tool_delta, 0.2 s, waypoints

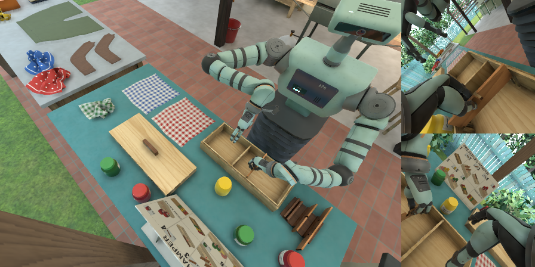R 219 666 450, 0 100 0, -68 0 -73, 81, tips 13 -10 103, 18 89 104, 3 90 105. L 302 786 346, -3 100 7, 70 7 -71, 0, tips 13 -32 104, 18 -44 105, 2 -44 105. Base. Camera 1646, 6 83 55, 100 -7 0

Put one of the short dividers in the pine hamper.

R500500500 L499501501500500500500t506466480i498524486m502513493
